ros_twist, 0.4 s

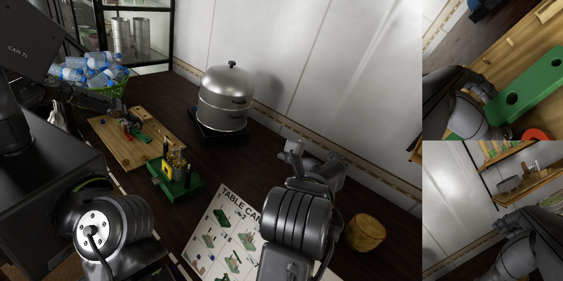R 341 -441 496, 81 48 -33, 53 -84 10, 81, tips 13 -10 103, 18 89 104, 3 90 105, -11 90 102, -24 88 86. L 646 344 32, 3 8 -100, -99 10 -2, 39, tips 13 -14 104, 20 -65 105, 5 -65 105, -9 -34 56, -18 -33 50. Base. Camera -58 -408 752, 74 32 -59, 49 -86 14

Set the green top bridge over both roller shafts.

right_twist: {linear: {x: 0.000, y: 0.000, z: 0.000}, angular: {x: 0.00, y: 0.00, z: 0.00}}
right_gripper: {position: 0.081}
right_thumb: {thumb_x: 0.000, thumb_y: 0.000, thumb_z: 0.000}
right_index: {index_x: 0.000, index_y: 0.000, index_z: 0.000}
right_middle: {middle_x: 0.000, middle_y: 0.000, middle_z: 0.000}
right_ring: {ring_x: 0.000, ring_y: 0.000, ring_z: 0.000}
right_little: {little_x: 0.000, little_y: 0.000, little_z: 0.000}
left_twist: {linear: {x: 0.000, y: 0.000, z: 0.000}, angular: {x: 0.00, y: 0.00, z: 0.00}}
left_gripper: {position: 0.019}
left_thumb: {thumb_x: 0.003, thumb_y: -0.037, thumb_z: -0.010}
left_index: {index_x: -0.002, index_y: 0.017, index_z: -0.003}
left_middle: {middle_x: 0.000, middle_y: 0.017, middle_z: -0.006}
left_ring: {ring_x: 0.000, ring_y: 0.000, ring_z: -0.004}
left_little: {little_x: 0.000, little_y: 0.000, little_z: 0.000}
cmd_vel: {linear: {x: 0.000, y: 0.000}, angular: {z: 0.000}}
